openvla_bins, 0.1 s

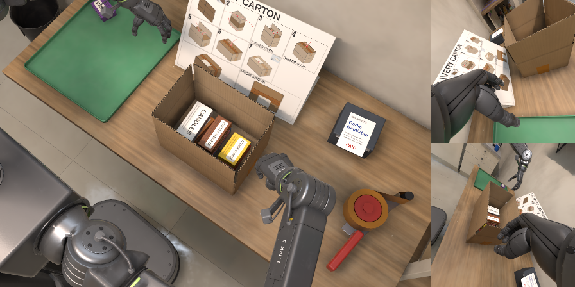R 111 80 944, 0 36 93, -44 -84 32, 12, tips 13 27 104, 18 52 105, 3 52 105, -10 52 102, -23 54 92. L -179 -295 1166, -12 44 89, -98 -19 -4, 70, tips 13 2 105, 18 -81 106, 3 -80 105, -11 -81 102, -23 -81 89. Base. Camera 1182, 0 -36 -93

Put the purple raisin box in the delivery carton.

128 128 128 128 128 128 38 128 128 128 128 128 128 128 128 128 128 128 128 128 128 128 115 115 143 128 124 115 221 128 128 128 128 128 128 128 128 128 128 128 128 128 128 128 128 128 128
